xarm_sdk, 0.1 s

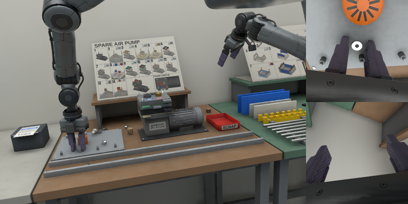R 416 -288 1135, 60 -8 -79, -17 96 -23, 94. L 472 452 877, 0 0 -100, -57 -82 0, 29. Base. Camera -491 621 1268, 85 -46 -24, -49 -87 -9
right.set_servo_cartesian([416.4, -287.9, 1135.0, -163.9, 34.2, -160.5])
right.set_gripper_position(850)
left.set_servo_cartesian([472.4, 452.3, 877.1, -179.9, -0.3, -34.8])
left.set_gripper_position(260)
base.move(0.0, 0.0, 0.0)

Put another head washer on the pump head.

left.set_servo_cartesian([472.6, 452.3, 877.1, -179.9, -0.3, -34.7])
left.set_gripper_position(99)
base.move(0.1, 0.1, 0.0)
